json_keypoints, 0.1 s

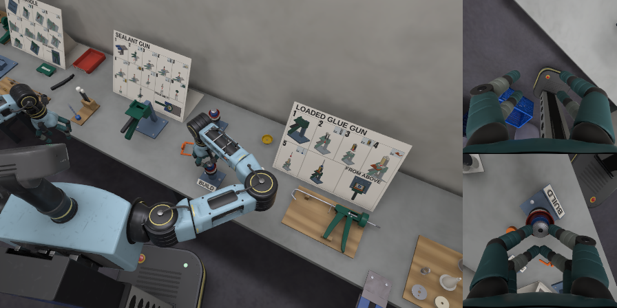R 424 -254 122, 0 0 -100, -60 80 0, 19, tips 18 -16 130, 19 19 131, -19 6 127, -19 -7 127. L 422 328 191, 0 0 -100, 34 -94 0, 59, tips 19 37 131, 19 -38 131, -19 -37 131, -19 37 131. Base. Camera -160 -485 1180, 50 12 -86, 15 -99 -5
{"right": {"points": [423.7, -254.1, 242.0, 435.1, -269.3, 121.9, 412.1, -238.3, 122.0], "thumb": [18.4, -16.3, 130.3], "index": [18.6, 18.5, 130.8], "middle": [-18.6, 5.7, 127.1], "ring": [-18.6, -7.2, 127.4]}, "left": {"points": [422.0, 328.1, 311.3, 434.9, 290.7, 191.4, 408.1, 364.6, 191.2], "thumb": [18.5, 37.2, 130.8], "index": [18.6, -37.6, 130.9], "middle": [-18.6, -36.9, 130.8], "ring": [-18.6, 37.0, 130.8]}, "base": [0.0, 0.0, 0.000]}

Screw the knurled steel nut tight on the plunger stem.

{"right": {"points": [427.3, -265.9, 242.5, 427.3, -277.4, 122.5, 427.3, -253.8, 122.5], "thumb": [18.5, -6.2, 126.7], "index": [18.6, 2.6, 125.2], "middle": [-18.6, 2.2, 125.7], "ring": [-18.6, -3.6, 125.9]}, "left": {"points": [421.9, 328.4, 311.2, 434.8, 290.9, 191.4, 408.0, 364.6, 191.1], "thumb": [18.5, 37.0, 130.8], "index": [18.6, -37.5, 130.9], "middle": [-18.6, -37.1, 130.8], "ring": [-18.6, 37.2, 130.8]}}
